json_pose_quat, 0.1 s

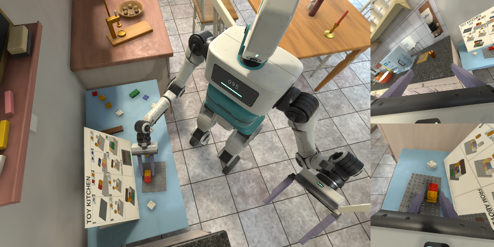R 571 -113 31, 48 52 -71, 74 -68 0, 46. L 397 406 406, 92 -13 -37, -30 -85 -43, 128. Base. Camera 626 170 1078, -35 -29 -89, -68 73 3
{"right": {"position": [0.571, -0.113, 0.031], "rotation": [0.152, -0.846, -0.372, -0.351], "gripper": 0.046}, "left": {"position": [0.397, 0.406, 0.406], "rotation": [0.095, -0.786, 0.255, -0.555], "gripper": 0.128}, "base": [0.000, 0.000, 0.000]}

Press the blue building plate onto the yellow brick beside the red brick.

{"right": {"position": [0.571, -0.114, 0.047], "rotation": [0.151, -0.847, -0.368, -0.352]}}
